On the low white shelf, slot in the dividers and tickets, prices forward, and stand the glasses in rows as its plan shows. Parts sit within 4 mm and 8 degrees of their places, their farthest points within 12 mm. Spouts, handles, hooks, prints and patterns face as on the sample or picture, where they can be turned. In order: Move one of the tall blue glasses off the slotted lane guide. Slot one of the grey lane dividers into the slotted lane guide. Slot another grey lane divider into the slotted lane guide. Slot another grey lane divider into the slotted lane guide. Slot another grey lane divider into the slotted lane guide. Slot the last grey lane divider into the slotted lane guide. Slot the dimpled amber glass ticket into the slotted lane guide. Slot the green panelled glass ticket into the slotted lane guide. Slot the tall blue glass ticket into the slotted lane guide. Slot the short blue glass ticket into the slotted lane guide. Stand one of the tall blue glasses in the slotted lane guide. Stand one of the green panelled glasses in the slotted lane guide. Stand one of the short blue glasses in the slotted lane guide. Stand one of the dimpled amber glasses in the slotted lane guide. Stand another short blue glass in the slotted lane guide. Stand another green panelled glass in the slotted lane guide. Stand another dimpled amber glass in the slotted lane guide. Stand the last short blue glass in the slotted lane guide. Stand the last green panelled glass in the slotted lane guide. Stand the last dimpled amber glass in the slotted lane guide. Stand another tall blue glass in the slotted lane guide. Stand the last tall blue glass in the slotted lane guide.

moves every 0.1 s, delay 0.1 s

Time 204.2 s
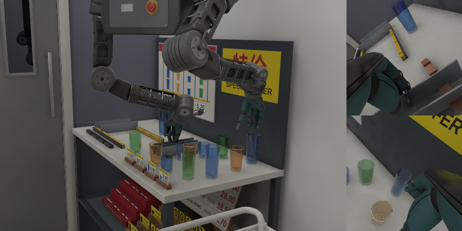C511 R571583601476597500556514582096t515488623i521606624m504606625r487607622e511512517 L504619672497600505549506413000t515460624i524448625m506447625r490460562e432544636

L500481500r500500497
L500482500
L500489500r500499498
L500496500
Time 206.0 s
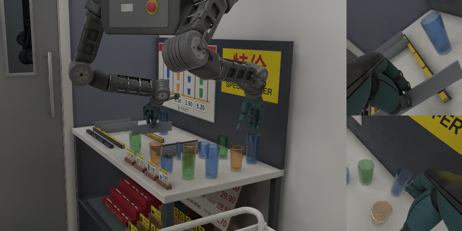C511 R571583601476597500556514582096t515488623i521606624m504606625r487607622e511512517 L476607701496600506550507414000t515460624i524448625m506447625r490457555e407538648

L458501544e475485518
R500500500 L458501545e477485518
L458502545e480484518
L460505542501500501500e484486516
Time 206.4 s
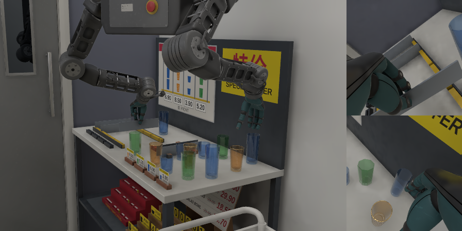C511 R571583601476597500556514582096t515488623i521606624m504606625r487607622e511512517 L459607719496600506550507414000t515460624i524448625m506447625r490457555e396532655

L463508538e489488515
L472512529
L484515518
L494514507
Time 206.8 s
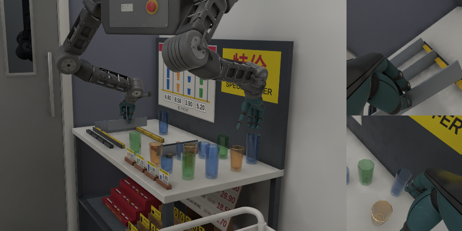C511 R571583602476597500556514582096t515488623i521606624m504606625r487607622e511512517 L445610734495600506550508414000t515460624i524448625m506447625r490457555e391527661

hold
hold
hold
hold
